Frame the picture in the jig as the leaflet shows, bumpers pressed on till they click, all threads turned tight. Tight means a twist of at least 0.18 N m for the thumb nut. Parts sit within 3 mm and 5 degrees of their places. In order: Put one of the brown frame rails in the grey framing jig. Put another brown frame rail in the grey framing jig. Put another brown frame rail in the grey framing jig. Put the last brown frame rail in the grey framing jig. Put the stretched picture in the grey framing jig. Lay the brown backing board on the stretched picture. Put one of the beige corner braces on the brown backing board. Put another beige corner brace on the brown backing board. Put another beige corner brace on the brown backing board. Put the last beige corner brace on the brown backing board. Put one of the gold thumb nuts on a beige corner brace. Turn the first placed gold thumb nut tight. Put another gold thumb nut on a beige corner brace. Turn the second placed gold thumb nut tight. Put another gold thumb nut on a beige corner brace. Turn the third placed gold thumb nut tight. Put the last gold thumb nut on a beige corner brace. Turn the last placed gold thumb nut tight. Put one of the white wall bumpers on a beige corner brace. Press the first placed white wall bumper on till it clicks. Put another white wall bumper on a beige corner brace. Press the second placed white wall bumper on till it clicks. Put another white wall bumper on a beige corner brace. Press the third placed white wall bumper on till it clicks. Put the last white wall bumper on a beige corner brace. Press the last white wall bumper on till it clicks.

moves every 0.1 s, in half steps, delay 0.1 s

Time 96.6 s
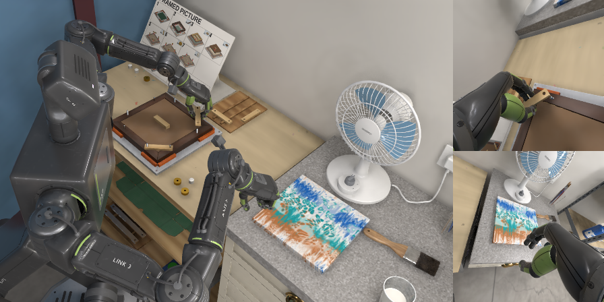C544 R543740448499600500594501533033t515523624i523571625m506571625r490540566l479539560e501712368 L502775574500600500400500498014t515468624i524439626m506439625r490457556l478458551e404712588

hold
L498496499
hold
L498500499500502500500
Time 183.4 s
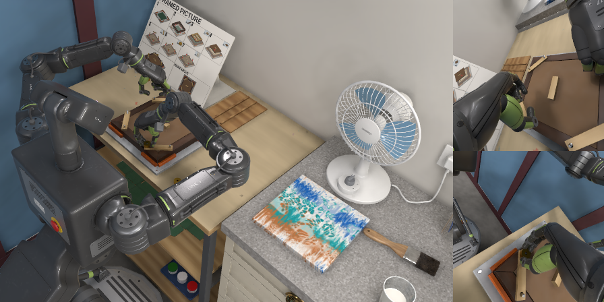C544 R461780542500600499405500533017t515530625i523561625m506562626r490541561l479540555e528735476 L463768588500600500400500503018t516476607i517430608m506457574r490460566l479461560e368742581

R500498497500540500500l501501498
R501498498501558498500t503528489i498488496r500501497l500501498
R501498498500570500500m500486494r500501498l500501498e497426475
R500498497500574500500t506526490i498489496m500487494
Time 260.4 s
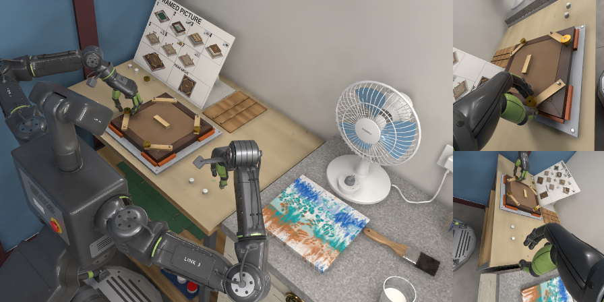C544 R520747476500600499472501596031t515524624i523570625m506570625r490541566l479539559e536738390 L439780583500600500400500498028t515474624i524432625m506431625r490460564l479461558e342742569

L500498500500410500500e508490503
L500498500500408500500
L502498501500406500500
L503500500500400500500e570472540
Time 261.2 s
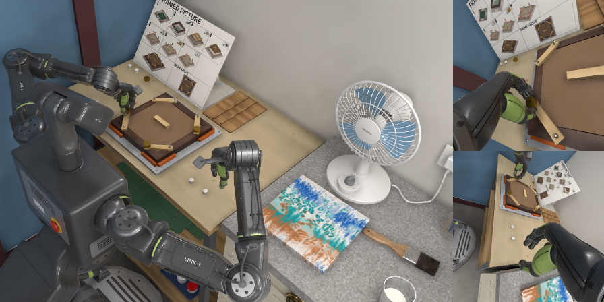C544 R520747476500600499472501596031t515524624i523570625m506570625r490541566l479539559e536737390 L439780583501600500486501401021t515471625i524436625m506436625r490460566l479461559e362734578

L498500499499542502500m500505500
L497500500499578502500t501497499i499500500m500500499
L498500499499598502500t501491498i500502499m500502498r500500499l500499499
L500500497500600500500t501487497i499504498m500503498r500500497l501499498
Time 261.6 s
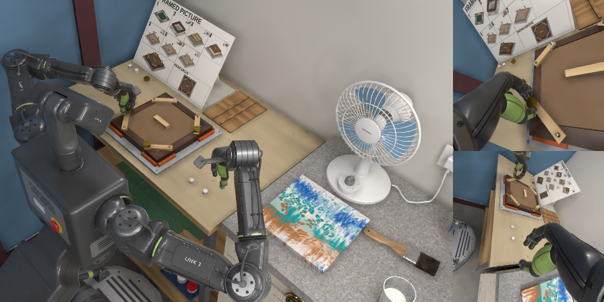C544 R520747476500600499472501596031t515524624i523570625m506570625r490541566l479539559e536737390 L439780583499600500453500412020t515471624i523436626m506438625r490460566l479461559e349739573

L500498497498596499500t500487497i499507498m500505498l501499497
L501498498498592499500m500506498r500500497
L500498500500590497500t500490497i499508498r500500497l500500498
L500498500500590497500r500500497l500500498
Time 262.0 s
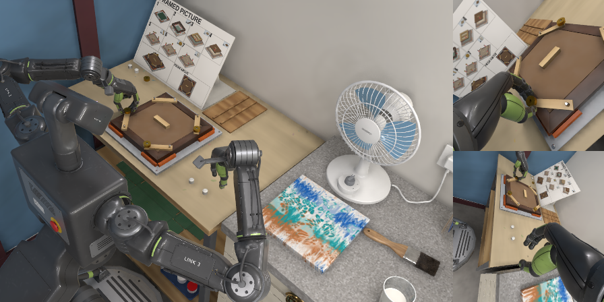C544 R520747476500600499472501596031t515524624i523570625m506570625r490541566l479539559e536737390 L439780583499600500410499456017t515469624i524435625m506438625r490460563l479460556e342741569

L498500499500592500500t501489497r500500497l500500498
L500500497500594500500e532490520
L501498498500596500500i499507498r500499497l500499498
L500498497500606500500
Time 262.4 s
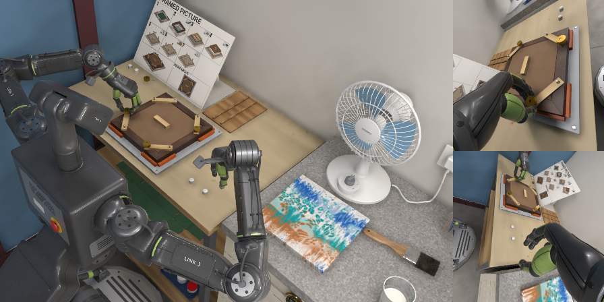C544 R520747476500600499473501596031t515524624i523570625m506570625r490541566l479539559e536737390 L439780583499600500402500522017t515469624i524436625m506438625r491460559l479460554e345741571

L500500497500614500500e583486540
L500500497500616500500m500505498r499499499l500499498
L498498499500610500500t501492498i499504499m500503499l500499499
L498498499500588500500t500498500i500501500m500501500r500500501l500500501
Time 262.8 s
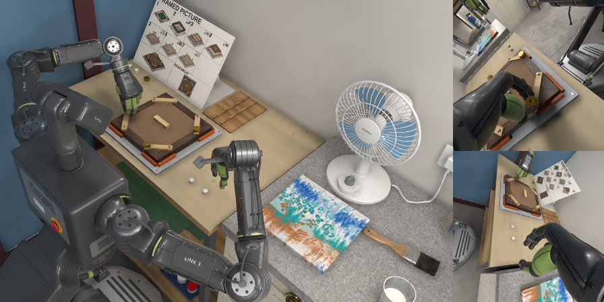C544 R520747476500600499473501596031t515524624i523570625m506570625r490541566l479539559e536737390 L439780583500600500459500591017t515470624i524436625m506438625r490459557l478459551e366738580

L498498499500554500500t500501500i500498500m500498500r501501501l500501501e545494510
L497498498500502500500t500503500i500496500m500496500
L497498498502452501500t500503500m500496500
L496500499502414501500i500499500
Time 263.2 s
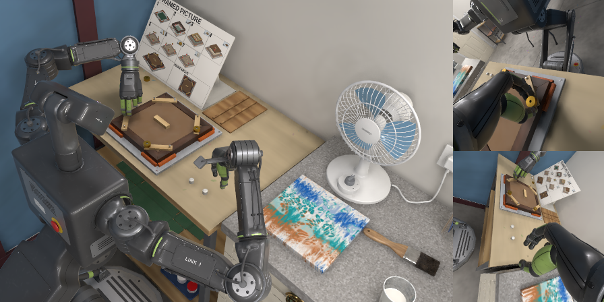C544 R520748476500600499472501596031t515524624i523570625m506570625r490541566l479539559e536738390 L439780583500600499486501599022t515472625i524434625m506436625r491459558l478459552e371738581

L497498500500392500500e408504468
L499498502498384499500t500501500m500499500r500500501l501500502
L500496500500386497500i500499500m500498500r499501502l501501504
L501496498501394498500i500499500r499499504
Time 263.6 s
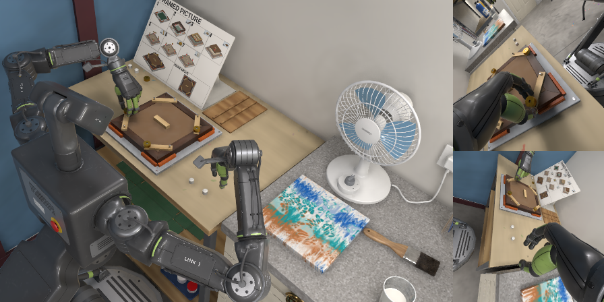C544 R520747476500600499472501596031t515524624i523570625m506570625r490541566l479539559e536738390 L439781583499600499417499556026t515474625i524433625m506433625r491460558l479460553e349740573

L500496497501402498500t500501500r499500504l500501504
L501498498501406498500r500501503l500501503
L501498498501408498500r500501503l500500502
L501498498501410498500l500500502
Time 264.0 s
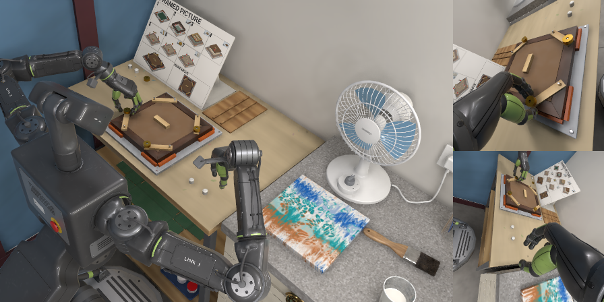C544 R520747476500600499472501596031t515524624i523570625m506570625r490541566l479539559e536738390 L439781583499600500401499486028t515474625i524432625m506432625r490461563l479461558e341742568

L500498500500410500500r500500502
L502498501498410499500r500499501e529482518
L503498500500406500500r500499501
L502498501500400500500
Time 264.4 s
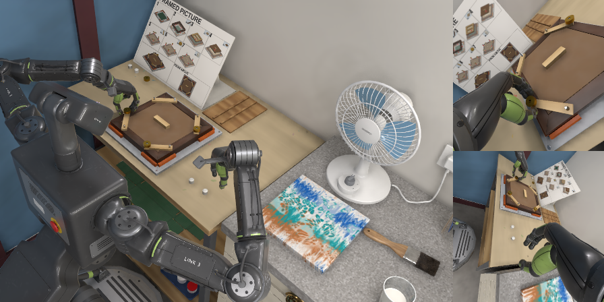C544 R520747476500600499472501596031t515524624i523570625m506570625r490541566l479539559e536738390 L439781583500600499425500434028t515475625i524432625m506432625r490460565l478461560e343740570

L500500500500402500500t500494500i500505500m500504500
L500498500502418501500
L500498500500452503500i500505500m500504500
L500500500499502502500t500500499i500505500m500504500
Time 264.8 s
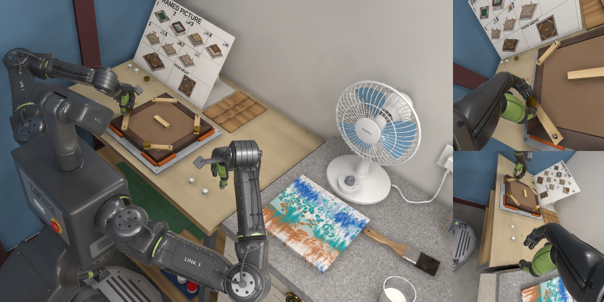C544 R520747476500600499472501596031t515524624i523570625m506570625r490541566l479539559e536738390 L439780583501600501483501401022t515472625i524435625m506435625r490460566l478461560e359735578

L500500500499548502500t501497499i500501500m500501500
L497500500499582502500t501492498i499502499m500502499r500500499l501500499
L497500498499600502500t501486496i499503498m500503498r500500497l501500497
L497500500500600500500t500485496i499506498m500505498
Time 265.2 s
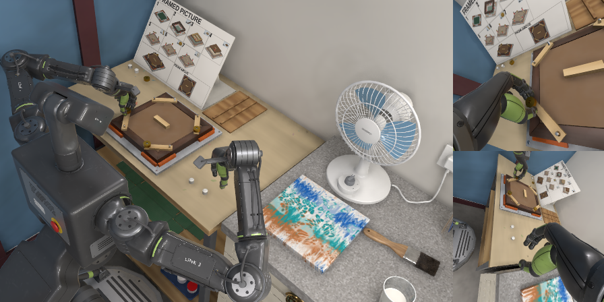C544 R520747476500600499472501596031t515524624i523570625m506570625r490541566l479539559e536738390 L439780583500600500458499409020t516471624i524437626m506436625r490460565l479461560e353737575

L499500502501594498500t499487497r500500497l501500497
L500498500500590497500i499507498r500500497l501500497
L500498500498590499500
L500500503498590499500r500500497l500500498
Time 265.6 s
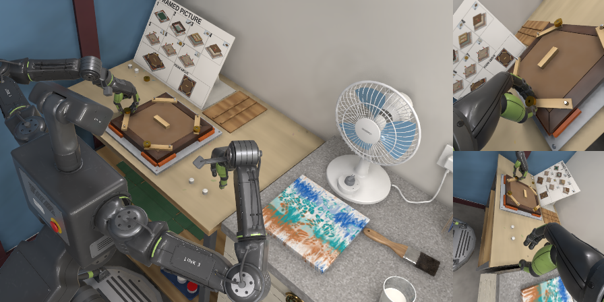C544 R520747476500600499472501596031t515524624i523570625m506570625r490541566l479539559e536738390 L439780583499600500406499467018t516469624i524436625m506436625r490460561l479461555e341742568

L500500503498590499500e520490513
L500498500498594499500t499488496r500499497l500500498
L500500500500598500500
L500500500500608500500e570488538
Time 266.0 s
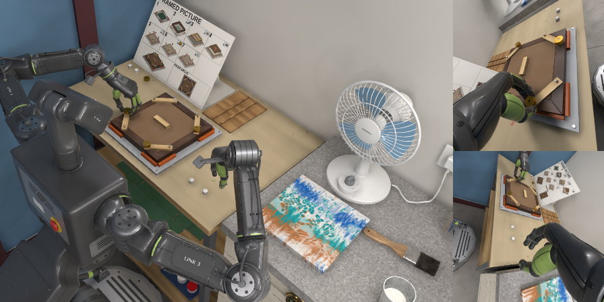C544 R520747476500600499472501596031t515524624i523570625m506570625r490541566l479539559e536737390 L439781583499600499406500534018t515469624i524437625m506436625r490460558l479461553e348740573

L500498500500614500500r499499499l500499499
L501498498500618500500
L501500498500606500500t500493498i499503499m500503498r500499500e595490532
L501498498500584500500t500499500i500501500m500501500r501501500l500501501
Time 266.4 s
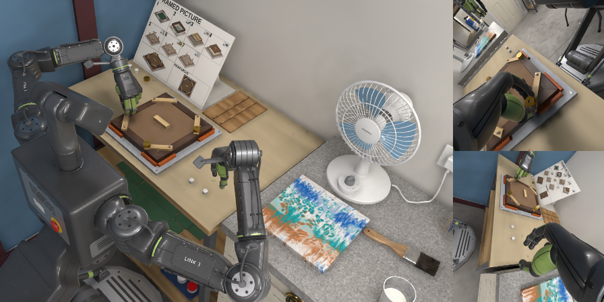C544 R520747476500600499472501596031t515524624i523570625m506570625r490541566l479539559e536737390 L439781583500600500462500593018t515469624i524437625m506436625r490459557l479460552e367738580

L500498497500556500500t500502500i500498500m500498500
L500498497500526503500t500503500i500496500m500496500
Lm500496500
L497498500502500501500i500498500m500498500
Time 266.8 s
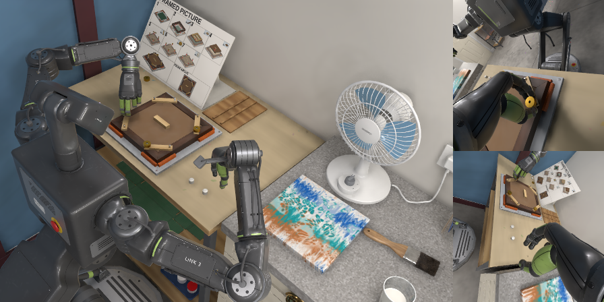C544 R520747476500600499472501596031t515524624i523570625m506570625r490541566l479539559e536738390 L439781583500600499495501600023t515473625i524435625m506434625r491460557l478461553e373737582

hold
L498498499500490500500t500501500r500501502l501500502
L498500499500466500500i500499500r499499505l500500503
L498500499500438500500r499499505l500500503e443500485
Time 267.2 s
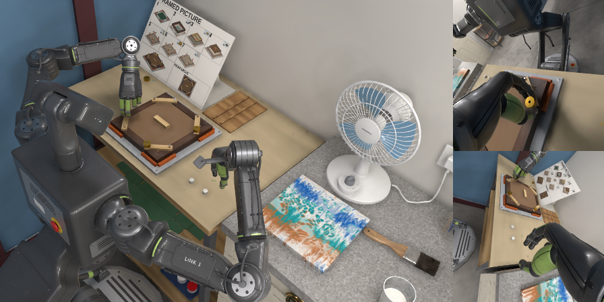C544 R520747476500600499472501596031t515524624i523570625m506570625r490541566l479539559e536738390 L439780583499600499492501600026t515473624i524433625m506432625r491460558l479461553e373737582

L497498500500408500500t500501500r500501504
L497496500501390498500r500501503l501500502
L498498499501384498500r500500502
L500498497501388498500r500500502l500500502
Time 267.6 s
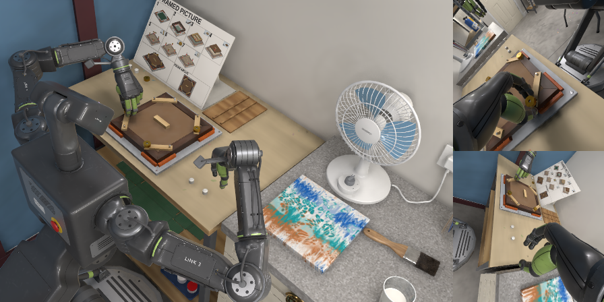C544 R520747476500600499472501596031t515524624i523570625m506570625r490541566l479539559e536738390 L439781583499600500427499569028t515474624i524432625m506432625r490460564l479461557e352739575

L500496497501398498500r500500502l500500502
L501496498501404498500
L501496498500406497500
L500498500498408499500
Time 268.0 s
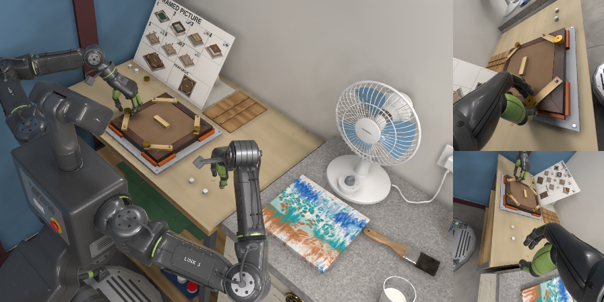C544 R520747476500600499472501596031t515524624i523570625m506570625r490541566l479539559e536738390 L439781583499600500400499500028t515474624i524432625m506432625r490460566l479461559e341742568

L500498500500410500500
L501498498500410500500e515488510
L501498498500410500500
L502498501500404500500
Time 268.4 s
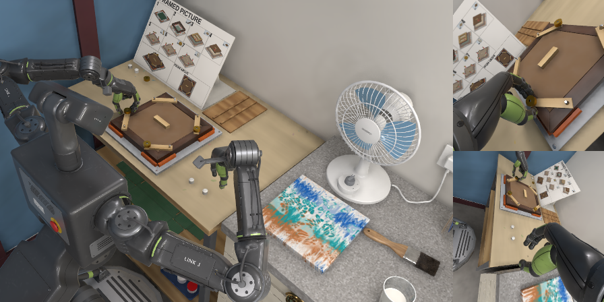C544 R520747476500600499472501596031t515524624i523570625m506570625r490541566l479539559e536737390 L439780583500600500422500438028t515474624i524432625m506432625r490460566l479461559e344740570

L502500501500398500500e582468542
L502500501502406501500t500495500i500504500m500504500
L500498500502422501500
Lt500495500i500504500m500504500
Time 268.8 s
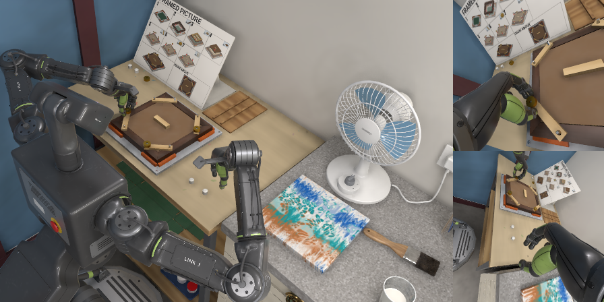C544 R520748476500600499472501596031t515524624i523570625m506570625r490541566l479539559e536738390 L439781583501600500473500404026t515473624i524433625m506433625r490460566l479461559e356735576

L500500500499512502500t500501500i500504500m500504500
L497500500499558502500i500499500m500504500
L497500500499588502500t501497499i500501500m500500499
L498500499500600500500t501491498i499503499m500501499r500499499l500500499
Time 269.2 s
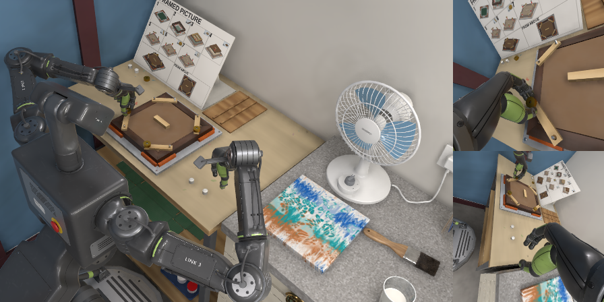C544 R520747476500600499472501596031t515524624i523570625m506570625r490541566l479539559e536738390 L439781583500600500463500407021t515472625i524435625m506438625r490460566l479461559e351737574

L498500499500598500500t501487496i499506498m500504498r500500497l501500497
L500498500500592500500t500487497i499507498m500506498
L501498498498590499500r500500497l501499497
L501498498500590497500t500489497r500500497
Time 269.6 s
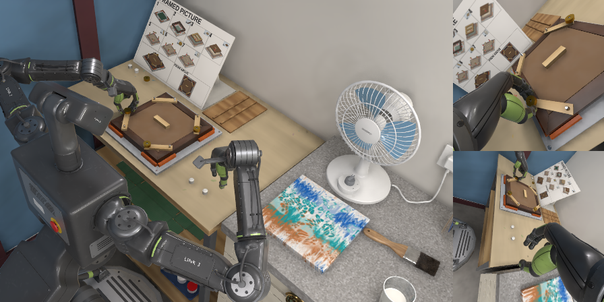C544 R520747476500600499472501596031t515524624i523570625m506570625r490541566l479539559e536738390 L439781583499600500415499447018t516469624i524436625m506437625r490460564l479461557e342741569

L500498500501590498500r500500497l500500498
L498498499500592500500r500500497l500500498e522490515
L500498497500594500500
L501498498500600500500r500499497l500499498
